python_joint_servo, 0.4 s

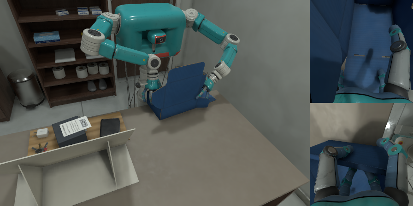R joints 88 48 -91 109 73 -71 -58, 472 -154 868, 27 -3 -96, -76 61 -23, 14, tips 0 -30 122, 48 0 125, 0 -3 115, -10 0 121. L joints 60 48 -65 89 -68 42 -95, 517 77 873, 11 -78 -61, -63 -53 56, 126, tips 0 73 123, 67 0 123, 0 -75 122, -71 0 123. Torso joints 413. Base. Camera 1186 -490 1531, -68 33 -65, 39 92 6
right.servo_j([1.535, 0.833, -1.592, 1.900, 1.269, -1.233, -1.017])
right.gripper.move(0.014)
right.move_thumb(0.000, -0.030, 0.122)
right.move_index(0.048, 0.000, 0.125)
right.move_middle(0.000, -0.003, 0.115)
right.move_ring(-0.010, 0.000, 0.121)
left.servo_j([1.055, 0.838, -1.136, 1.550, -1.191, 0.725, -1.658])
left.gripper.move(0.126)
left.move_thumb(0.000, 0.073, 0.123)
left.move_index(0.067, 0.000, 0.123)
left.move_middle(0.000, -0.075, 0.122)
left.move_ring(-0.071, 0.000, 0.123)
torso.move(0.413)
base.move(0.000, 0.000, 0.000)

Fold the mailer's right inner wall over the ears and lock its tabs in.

right.servo_j([1.532, 0.801, -1.552, 1.804, 1.478, -1.303, -1.016])
right.gripper.move(0.000)
right.move_thumb(0.000, -0.020, 0.119)
right.move_middle(0.000, -0.009, 0.111)
right.move_ring(-0.008, 0.000, 0.121)
left.servo_j([1.033, 0.830, -1.132, 1.541, -1.185, 0.718, -1.684])
left.move_index(0.063, 0.000, 0.124)
left.move_middle(0.001, -0.078, 0.121)
left.move_ring(-0.076, 0.001, 0.121)
